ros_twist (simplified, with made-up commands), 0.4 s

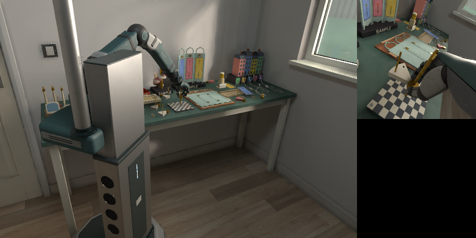R -104 -692 890, 24 -22 -95, -62 -78 2, 18, tips 15 28 124, 21 61 125, 4 62 126. Base. Camera -628 758 1479, 31 -84 -45, -93 -36 3

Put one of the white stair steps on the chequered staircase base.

twist: {linear: {x: 0.000, y: 0.000, z: -0.008}, angular: {x: 0.00, y: 0.00, z: 0.00}}
gripper: {position: 0.003}
thumb: {thumb_x: 0.000, thumb_y: 0.005, thumb_z: -0.002}
index: {index_x: -0.001, index_y: -0.003, index_z: 0.000}
middle: {middle_x: 0.000, middle_y: 0.000, middle_z: 0.000}
cmd_vel: {linear: {x: 0.000, y: 0.000}, angular: {z: 0.000}}
